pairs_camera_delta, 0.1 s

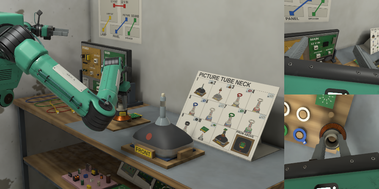R -96 50 1947, 14 84 52, 90 11 -42, 29. L -402 -328 2245, 99 7 15, 13 26 -96, 110. Base. Camera 637, 0 -97 -25

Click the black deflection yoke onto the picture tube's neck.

R: position x=+2 y=-46 z=-19 rotation rx=+0.0 ry=+1.9 rz=+0.5 grip=-29 | L: position x=+0 y=+0 z=+0 rotation rx=+0.0 ry=+0.0 rz=-0.1
